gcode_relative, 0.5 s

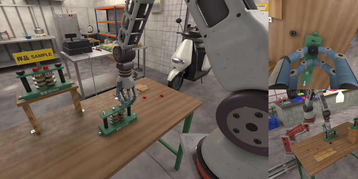R 575 -350 125, 1 0 -100, -83 55 0, 23, tips 18 -20 146, 18 19 146, -18 6 142, -18 -6 142. Base. Camera 501 223 516, 5 -87 -49, -100 -5 -2

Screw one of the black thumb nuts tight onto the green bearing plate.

G91 G1 X-1.4 Y0.8 Z2.7 A-0.2 B0.1 C5.8 S25.8
M100 (thumb) 0.0 -14.4 4.9
M100 (index) 0.0 19.6 7.1
M100 (middle) 0.0 5.7 1.9
M100 (ring) 0.0 -5.9 2.0
